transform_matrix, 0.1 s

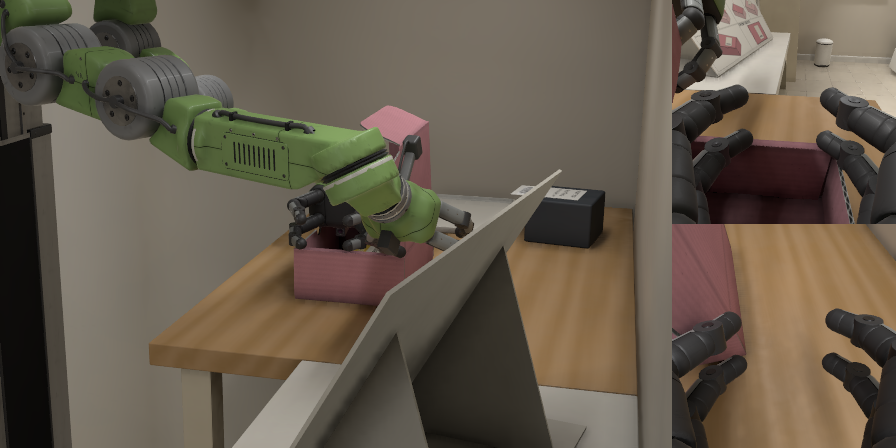R 653 -177 114, 18 82 -53, 98 -21 1, 59, tips 18 -37 146, 18 37 146, -18 38 146, -18 -38 146. L 498 -114 99, 7 -99 -11, -100 -7 -1, 50, tips 18 33 146, 18 -33 146, -18 -32 146, -18 34 146. Base. Camera 867 -1421 464, -25 93 -25, 97 26 0
right matrix: 0.106 0.977 0.184 0.653 0.524 -0.212 0.825 -0.177 0.845 0.009 -0.535 0.114; gripper: 0.059; thumb: 0.018 -0.037 0.146; index: 0.018 0.037 0.146; middle: -0.018 0.038 0.146; ring: -0.018 -0.038 0.146
left matrix: 0.001 -0.997 0.074 0.498 -0.115 -0.073 -0.991 -0.114 0.993 -0.007 -0.115 0.099; gripper: 0.050; thumb: 0.018 0.033 0.146; index: 0.018 -0.033 0.146; middle: -0.018 -0.032 0.146; ring: -0.018 0.034 0.146
base: 0.000 0.000 0.000

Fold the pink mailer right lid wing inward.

right matrix: 0.097 0.982 0.159 0.634 0.521 -0.187 0.833 -0.177 0.848 0.002 -0.530 0.119; gripper: 0.060; thumb: 0.018 -0.038 0.146; index: 0.018 0.038 0.146
left matrix: 0.008 -0.997 0.071 0.496 -0.124 -0.071 -0.990 -0.114 0.992 -0.001 -0.125 0.091; index: 0.018 -0.033 0.147; middle: -0.018 -0.033 0.147; ring: -0.018 0.033 0.146
